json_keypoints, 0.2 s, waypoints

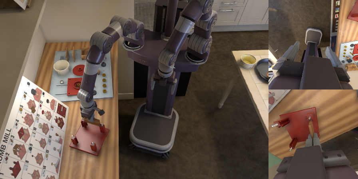R 511 -303 127, 1 0 -100, -100 4 -1, 7. L 346 56 337, 0 0 -100, 0 -100 0, 94. Base. Camera 1122 135 1292, -60 -18 -78, -29 96 0
{"right": {"points": [509.9, -302.8, 247.2, 524.2, -303.2, 127.3, 497.5, -302.0, 127.1]}, "left": {"points": [346.1, 56.3, 456.8, 346.0, -0.7, 336.8, 346.0, 113.3, 336.8]}, "base": [0.0, 0.0, 0.000]}

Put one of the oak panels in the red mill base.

{"right": {"points": [510.0, -302.9, 245.1, 521.0, -303.3, 125.2, 501.0, -302.4, 125.0]}, "left": {"points": [346.3, 56.2, 456.7, 346.1, -0.8, 336.7, 346.1, 113.2, 336.8]}, "base": [0.2, 0.1, 0.000]}
